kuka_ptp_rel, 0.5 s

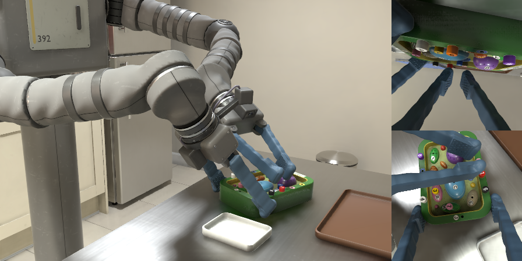R joints 58 13 -40 55 96 -93 -24, 710 -57 24, 15 55 -82, 96 -26 0, 111. L joints 76 19 -98 81 31 -57 -83, 757 -3 62, 84 -22 -50, 26 97 0, 14. Camera 1066 -623 315, -61 75 -26, 77 63 0

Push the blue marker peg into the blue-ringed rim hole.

R: PTP_REL {A1 -0.04, A2 -0.03, A3 0.02, A4 -0.12, A5 -0.02, A6 0.07, A7 -0.14}
R: GRIP(102.9)
L: PTP_REL {A1 -1.06, A2 -0.37, A3 -0.20, A4 -1.08, A5 -1.55, A6 0.89, A7 0.40}
